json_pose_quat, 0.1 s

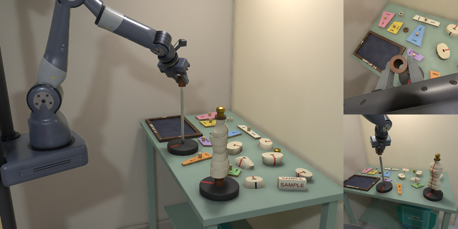R 574 -95 301, 61 29 -74, 44 -90 0, 29. Base. Camera -267 -1285 638, 52 79 -31, 83 -56 -2
{"arm": {"position": [0.574, -0.095, 0.301], "rotation": [0.079, -0.909, -0.210, -0.353], "gripper": 0.029}, "base": [0.000, 0.000, 0.000]}

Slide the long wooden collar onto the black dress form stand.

{"arm": {"position": [0.574, -0.095, 0.287], "gripper": 0.000}}
